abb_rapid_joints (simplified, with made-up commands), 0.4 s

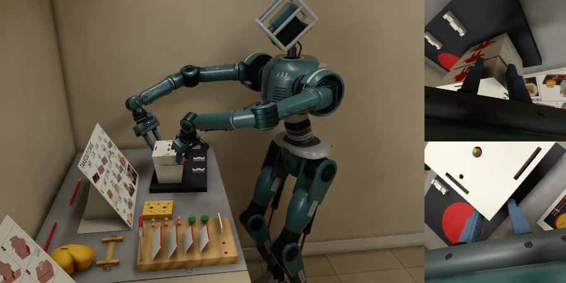R joints 90 27 -114 40 -48 89 75, 561 -243 143, -30 34 -89, 90 41 -15, 38. L joints 88 13 -102 73 -72 55 162, 519 -60 142, -1 -45 -89, 95 28 -15, 36. Torso joints 437. Base. Camera 1109 1325 836, -43 -82 -38, -88 47 -2
T_ROB_R: MoveAbsJ [89.6,26.7,-113.8,40.3,-48.2,89.1,75.1], v10, fine, tool0;
T_ROB_R: g_MoveTo 38.0;
T_ROB_L: MoveAbsJ [87.5,12.7,-102.3,72.6,-71.9,54.5,161.6], v10, fine, tool0;
T_ROB_L: g_MoveTo 36.1;
Set_torso [437.1];
Set_base [0.0,0.0,0.0];

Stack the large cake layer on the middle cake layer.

T_ROB_R: MoveAbsJ [88.6,25.8,-113.6,37.9,-48.0,89.9,73.3], v30, fine, tool0;
T_ROB_R: g_MoveTo 68.0;
T_ROB_L: MoveAbsJ [87.0,13.8,-102.4,74.0,-72.3,53.2,161.5], v20, fine, tool0;
T_ROB_L: g_MoveTo 68.0;
Set_base [0.0,0.1,0.0];
